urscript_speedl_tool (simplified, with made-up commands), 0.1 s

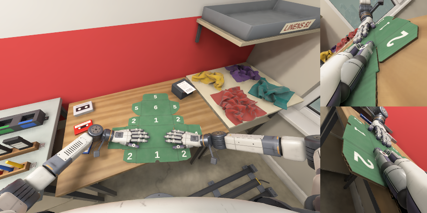R 111 693 284, -42 90 9, -88 -43 18, 31, tips 55 104 75, 27 145 95, 3 155 101, -18 146 97, -40 123 85. L -150 693 294, 44 90 2, -89 44 -5, 30, tips 55 -104 74, 27 -144 96, 4 -154 101, -18 -145 97, -40 -123 85. Base. Camera 1379, 0 76 65, 100 0 0

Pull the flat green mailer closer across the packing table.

right: speedl(in_tool([0.011, 0.025, -0.087, 0.03, -0.10, -0.02]), a=5)
right: rq_move(176)
right: set_thumb([0.000, 0.000, 0.000])
right: set_index([0.000, 0.000, 0.000])
right: set_middle([0.000, 0.000, 0.000])
right: set_ring([0.000, 0.000, 0.000])
right: set_little([0.000, 0.000, 0.000])
left: speedl(in_tool([-0.009, -0.048, -0.099, -0.04, -0.05, -0.09]), a=5)
left: rq_move(180)
left: set_thumb([0.000, 0.000, 0.000])
left: set_index([0.000, 0.000, 0.000])
left: set_middle([0.000, 0.000, 0.000])
left: set_ring([0.000, 0.000, 0.000])
left: set_little([0.000, 0.000, 0.000])
set_base([0.000, 0.000, 0.00])
